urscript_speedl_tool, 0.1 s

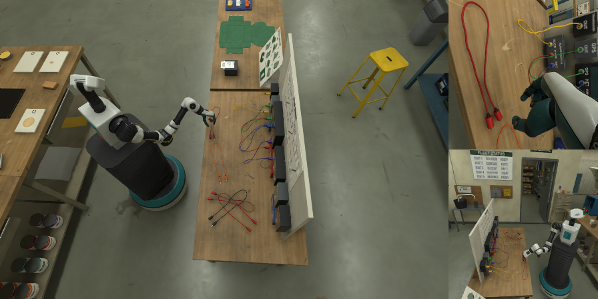R -168 1454 981, 15 86 -48, 87 11 47, 19, tips 15 23 124, 15 71 125, 6 43 74, -10 41 66, -21 39 59. Base. Camera 1562, -4 88 47, 100 5 0

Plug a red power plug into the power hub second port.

speedl(in_tool([-0.028, 0.009, 0.063, 0.18, 0.01, 0.79]), a=5)
rq_move(205)
set_thumb([0.000, 0.000, 0.000])
set_index([0.000, 0.000, 0.000])
set_middle([0.000, 0.000, 0.000])
set_ring([0.000, 0.000, 0.000])
set_little([0.000, 0.000, 0.000])
set_base([0.000, 0.000, 0.00])
